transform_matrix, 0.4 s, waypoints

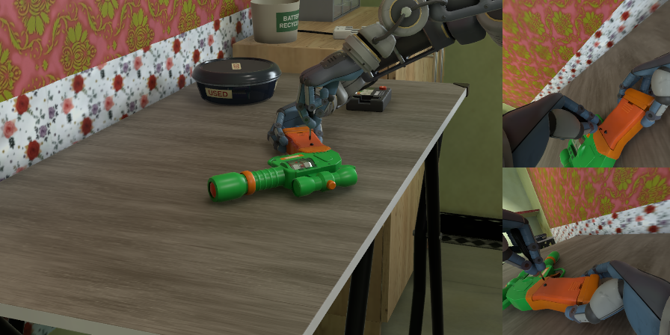R 860 -171 22, -26 85 -45, 96 29 0, 42, tips 12 10 105, 20 64 105, 4 65 105, -9 36 47. L 830 -110 79, 17 1 -98, -93 -34 -17, 0, tips 12 -37 104, 21 -42 106, 5 -41 105, -8 -36 47. Camera 664 1171 446, 19 -93 -33, -98 -20 -2
right matrix: -0.132 0.957 -0.259 0.860 0.432 0.291 0.854 -0.171 0.892 0.001 -0.452 0.022; gripper: 0.042; thumb: 0.012 0.010 0.105; index: 0.020 0.064 0.105; middle: 0.004 0.065 0.105; ring: -0.009 0.036 0.047
left matrix: 0.336 -0.926 0.174 0.830 -0.941 -0.338 0.014 -0.110 0.045 -0.168 -0.985 0.079; gripper: 0.000; thumb: 0.012 -0.037 0.104; index: 0.021 -0.042 0.106; middle: 0.005 -0.041 0.105; ring: -0.008 -0.036 0.047

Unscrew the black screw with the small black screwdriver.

right matrix: -0.133 0.957 -0.259 0.860 0.432 0.291 0.854 -0.171 0.892 0.002 -0.452 0.022; gripper: 0.028; thumb: 0.012 0.026 0.103; index: 0.019 0.057 0.104; middle: 0.004 0.057 0.103
left matrix: -0.048 -0.985 0.164 0.829 -0.997 0.039 -0.061 -0.108 0.053 -0.166 -0.985 0.080; thumb: 0.014 -0.045 0.102; index: 0.019 -0.038 0.105; middle: 0.005 -0.039 0.104; ring: -0.008 -0.035 0.048
